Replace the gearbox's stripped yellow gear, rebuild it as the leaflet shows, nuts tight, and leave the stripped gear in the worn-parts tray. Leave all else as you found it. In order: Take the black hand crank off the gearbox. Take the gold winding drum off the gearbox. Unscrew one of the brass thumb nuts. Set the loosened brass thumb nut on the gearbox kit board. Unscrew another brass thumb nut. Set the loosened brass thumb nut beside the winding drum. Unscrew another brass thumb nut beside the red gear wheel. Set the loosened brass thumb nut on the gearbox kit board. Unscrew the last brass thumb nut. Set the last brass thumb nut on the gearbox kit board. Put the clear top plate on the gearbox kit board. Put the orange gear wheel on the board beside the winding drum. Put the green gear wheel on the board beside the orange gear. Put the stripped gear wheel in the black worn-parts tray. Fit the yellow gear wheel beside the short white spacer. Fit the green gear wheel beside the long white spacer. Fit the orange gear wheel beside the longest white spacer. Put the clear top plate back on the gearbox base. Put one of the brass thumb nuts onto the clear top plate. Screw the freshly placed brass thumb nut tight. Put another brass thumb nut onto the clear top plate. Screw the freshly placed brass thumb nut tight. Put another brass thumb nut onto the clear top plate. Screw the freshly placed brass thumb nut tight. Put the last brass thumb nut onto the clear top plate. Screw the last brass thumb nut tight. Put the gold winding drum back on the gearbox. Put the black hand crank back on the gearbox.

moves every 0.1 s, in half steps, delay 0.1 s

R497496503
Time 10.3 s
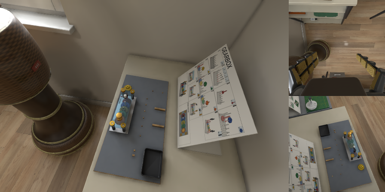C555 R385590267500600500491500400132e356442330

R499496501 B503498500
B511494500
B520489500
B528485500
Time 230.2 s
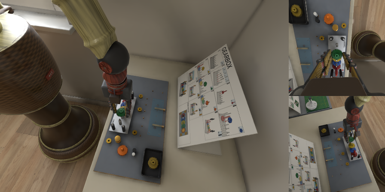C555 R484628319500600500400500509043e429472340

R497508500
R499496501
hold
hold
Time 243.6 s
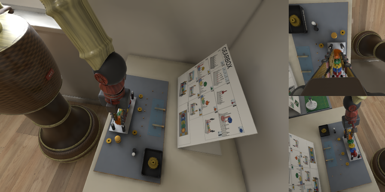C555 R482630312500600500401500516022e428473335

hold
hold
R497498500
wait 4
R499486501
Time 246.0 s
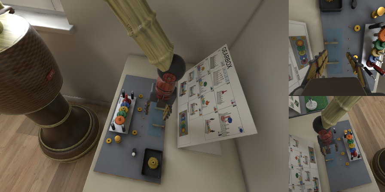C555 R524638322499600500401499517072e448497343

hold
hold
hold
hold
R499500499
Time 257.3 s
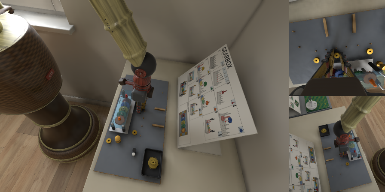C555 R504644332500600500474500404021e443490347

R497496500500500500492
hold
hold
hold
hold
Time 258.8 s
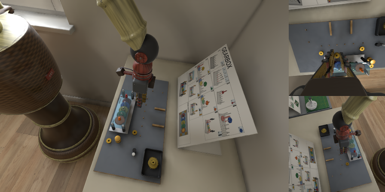C555 R503626333500600500489500401020e436475349

R472466541500396500500
R468484548501394501500
R469498546501392501500
R475504538500396500500
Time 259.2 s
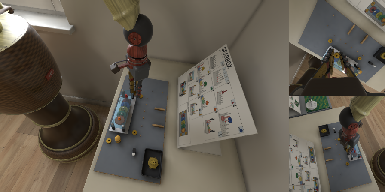C555 R498620342500600500562500421020e432469355

R482508524500422500500
R488510514503450500500
R494508505503476500500
R496504501
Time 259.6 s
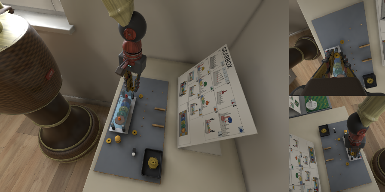C555 R495623347500600500593500463020e432470356

hold
R497498500500500500500
hold
R499496499
hold
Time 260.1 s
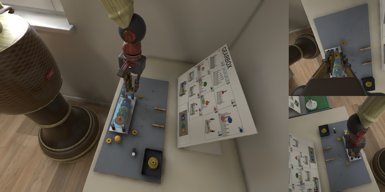C555 R495623347500600500593500464020e432470357

hold
R497496497
hold
R497496497
hold
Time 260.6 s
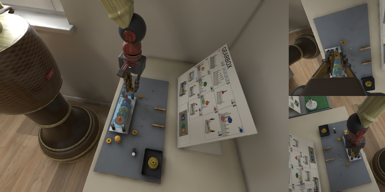C555 R495623347500600500593500463020e432470356

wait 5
R497500500
R499504501
R500506503
R499506501499500499500
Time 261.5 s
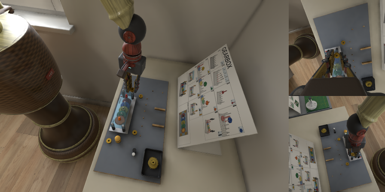C555 R495624347500600500593500463020e433471356

R497506500
R497506500
R499506499
R499506499
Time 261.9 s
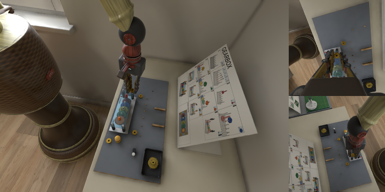C555 R495626347500600500593500463020e434472357

R499504499
hold
R497496500
hold
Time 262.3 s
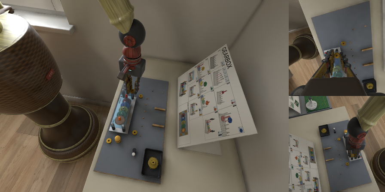C555 R495627347500600500593500463020e434472357

hold
hold
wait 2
R499496499500548500506
R499496499500598500500
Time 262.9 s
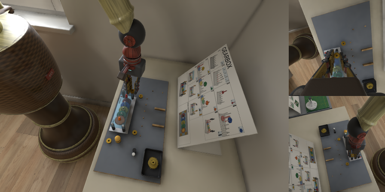C555 R495627347500600500587500451020e434472357

R497496500500618500500
R497496500500618500500
R497496500500618500500
R497496500500618500500
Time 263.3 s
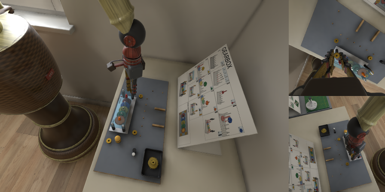C555 R495627347500600500516500401021e434472357

R497496500500618500500
R497496500500618500500
R499496501500620500500
R499496501500620500500
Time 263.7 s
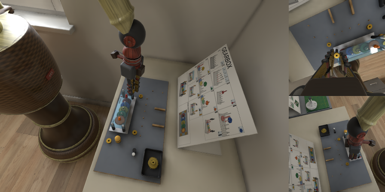C555 R495627347500600500433500426021e434473356

R499496501500618500500
R499496501500618500500
R499496501500618500500
R499496501500618500500
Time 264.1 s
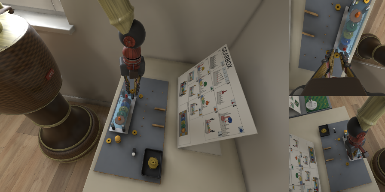C555 R494628347500600500400500506021e434473356

R500496500500618500500
R500496500497620500515
R500496500497620500508
R500496500500602500500
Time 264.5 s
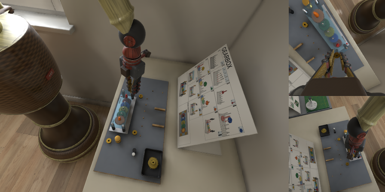C555 R494628347500600499442500582021e434473357

R500496500501520499500
R500496500501430499500
R497496500500388500500
R496496498500382500500
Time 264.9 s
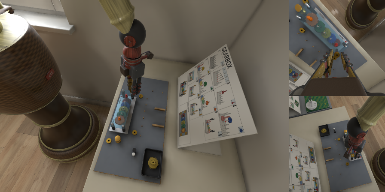C555 R495627347500600500422500563029e434472357

R496496498500382500500
R499498499501380499500
R499498499501380499500
R499496499500382500500
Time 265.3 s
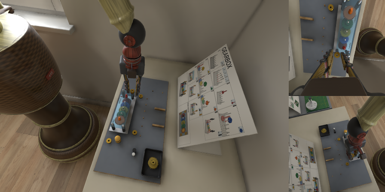C555 R495627347501600500403500478029e434472356

R497496500500382500500
R497496500500382500500
R496498498500382500500
R499496499500382500500
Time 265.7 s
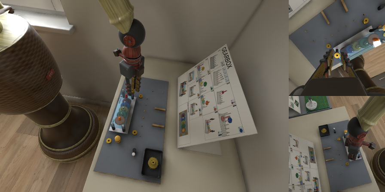C555 R495627347500600500456500410029e434472357

R499496499501382501500
R499496499500380500489
R499498499500380500500
R497498500500398500500
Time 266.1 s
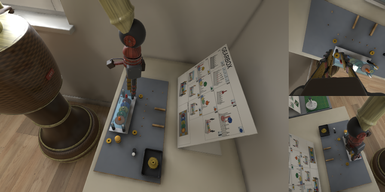C555 R495627347500600500543500410029e434472357

R497496500500482500500
R497496500500570500500
R499496499500612500500
R497496500500620500500
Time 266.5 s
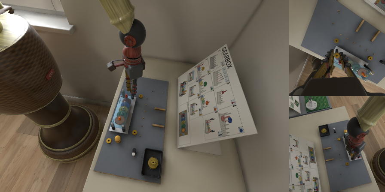C555 R495627347500600500516500401021e434472357

R497496500499618499495
R497496500499618499500
R497496500500618500500
R499496501500620500500
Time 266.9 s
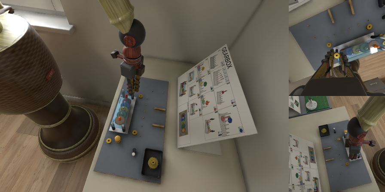C555 R495627347500600500433500425021e434472357

R499496501500620500500
R499496501500618500500
R499496501500618500500
R499498501499618499500
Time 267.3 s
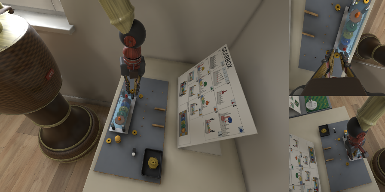C555 R494627347499600500400499506021e434473356

R500498500499618499500
R500498500499620499514
R500498500500620500508
R500496500500602500500
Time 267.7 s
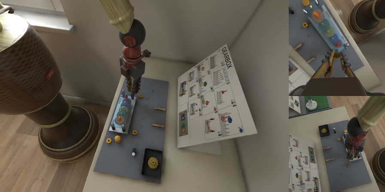C555 R494627347499600500443500582021e434473357

R500496500500518497500
R500496500500430497500
R497498500500390500500
R497498500500382500500
